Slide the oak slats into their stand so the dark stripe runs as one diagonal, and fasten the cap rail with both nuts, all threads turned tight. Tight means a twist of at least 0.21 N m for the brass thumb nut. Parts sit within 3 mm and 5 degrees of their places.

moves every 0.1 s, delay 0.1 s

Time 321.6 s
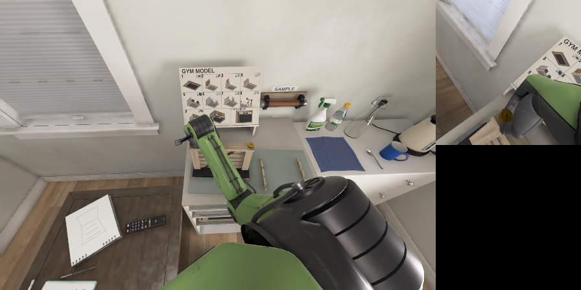C551 R472643365499600501457499590013t514528624i515566625m506544576r490541567e521633293 E467552

Rt501495500i500505500
Rt493497500i505503500
Rt486502500i512499500
Rt482507500i516494500
Rt487509500i513491500
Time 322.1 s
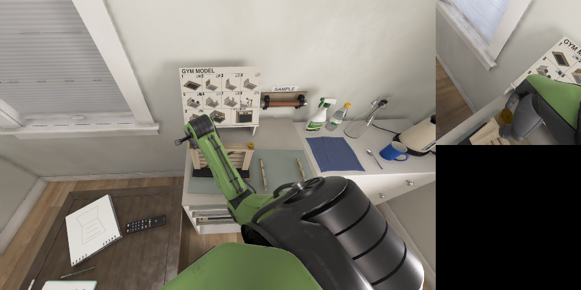C551 R472643365499600501457499590018t506524625i523570625m506544576r490541567e521633293 E467552

Rt495509499i506492499
Rt502508499i499492499
Rt505508500i495493499
Rt506504500
Ri497498499
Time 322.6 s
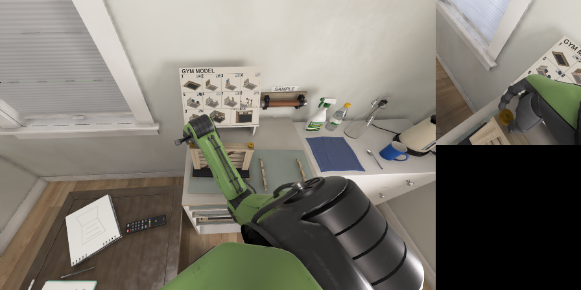C551 R472643365499600501457499590002t499534624i530559625m506544576r490541567e521633293 E467552

Rt506501500i496499499
Rt508501500i495500499
Rt509500499i493500499
Rt511501499i493500499
Rt511502499i492498499
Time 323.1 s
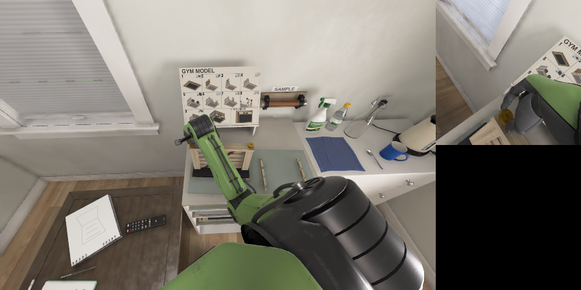C551 R472643365499600501457499590009t504530624i524563625m506544576r490541567e521633293 E467552

Rt511503499i493497499
Rt509504499
Rt505499500i497502500
Rt503496500i498504500
Rt502495500i499505500
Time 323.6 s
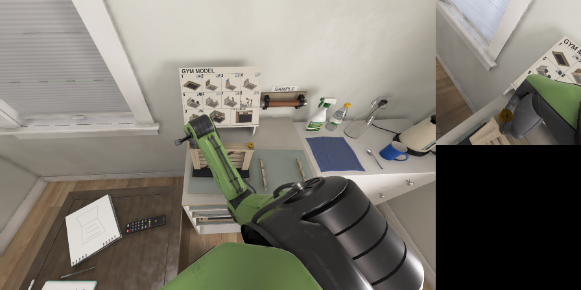C551 R472643365499600501457499590014t515527624i515567625m506544576r490541567e521633293 E467552

Rt497496500i502504500
Rt490500500i510501500
Rt483505500i515496500
Rt484509500i516492500
Rt491509500i509492500
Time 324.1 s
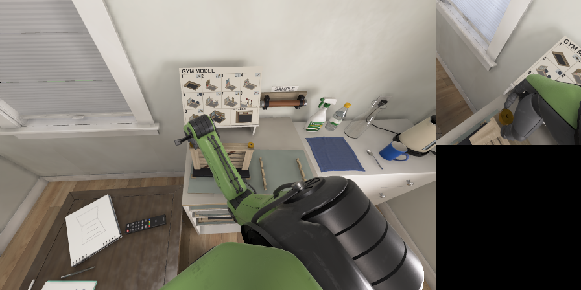C551 R472643365499600501457499590016t503525625i527569625m506544576r490541567e521633293 E467552

Rt499509499i501492499
Rt505508499i496492498
Rt506507499i495493498
Rt506503500i497497499
Rt506501500i496499500
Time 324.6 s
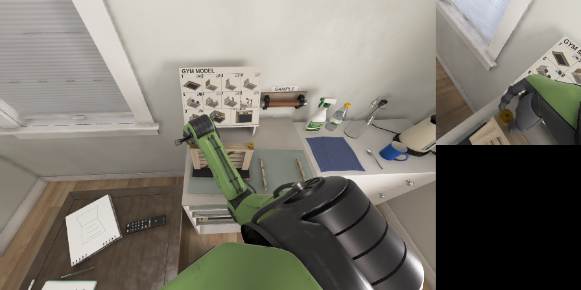C551 R472643365499600501457499590002t499535624i530559624m506544576r490541567e521633293 E467552

Rt507500500i495499500
Rt509500499i494500499
Rt511501500i493500499
Rt511502500i492499499
Rt511503499i492498499
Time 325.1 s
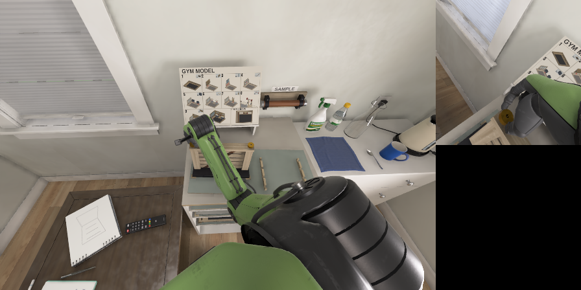C551 R472643365499600501457499590010t505529624i523564625m506544576r490541567e521633293 E467552

Rt511504499i494497499
Rt509505499
Rt505502499i499498499
Rt504498500i499503500
Rt503495500i499506500
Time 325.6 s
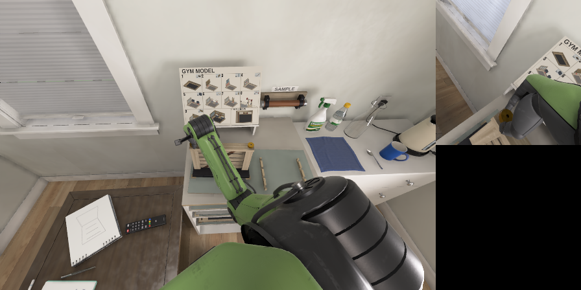C551 R472643365499600501457499590013t514527624i516566625m506544576r490541567e521633293 E467552

hold
Rt500497500i499503500
Rt499499500i500501500
Rt498499500
Rt501500500
Rt499500500m500500499
Rm500499498r500499499
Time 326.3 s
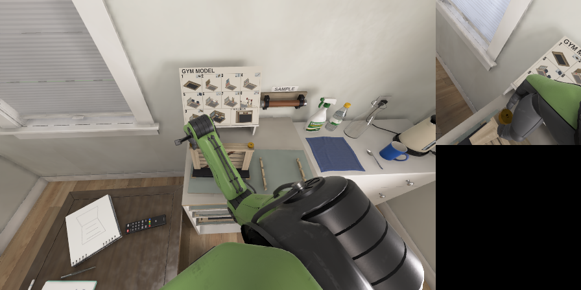C551 R472643365499600501457499590020t515523624i515571625m506544575r490541567e521633293 E467552

hold
Rt500505500i500496500
Rt500505500
Ri500496500
Rt500504500i500496500
Rt500499500i500496500
Ri500498500
Rt500505499i500496499r500500499
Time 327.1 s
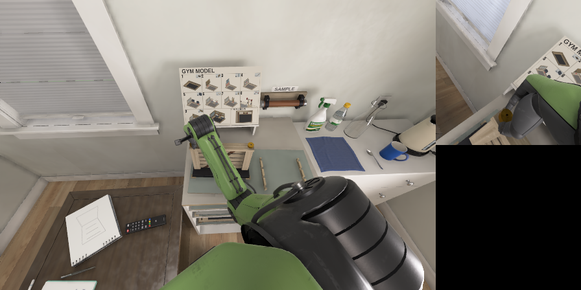C551 R472643365499600501457499590014t515526624i515567626m506543574r490541566e521633293 E467552

Rt500510498i501492498m500500497r500500497
Rt501513497i502489497
Rm500500497r500500497
Rt501512497i501488497m500500497r500500497
Rm500500497
Rm500500497r500500497
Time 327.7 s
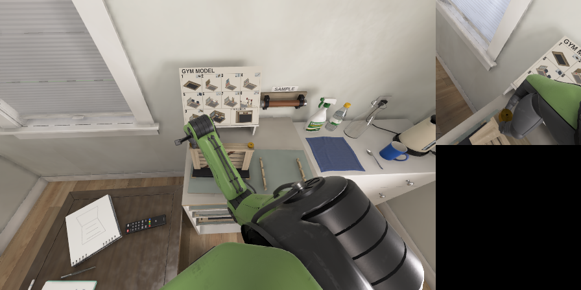C551 R472643365499600501457499590011t515528624i516566625m506543570r490541562e521633293 E467552

Rm500500497r500500497
hold
Rm500500497r500501497
hold
hold
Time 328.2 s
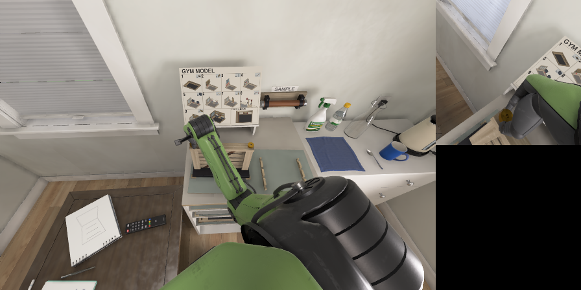C551 R472643365499600501457499590011t515528624i515565625m506543565r490541558e521633293 E467552

Rm500501498r500501499
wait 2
Rt501506498i501494498m500499502r500499501
Rt500496500i500504500m500499503r500499502
Rt498495500i502505500m500499504r500499503
Rt493497500i507503500m500500503r500500503
Rt487502500i513498500m500500503
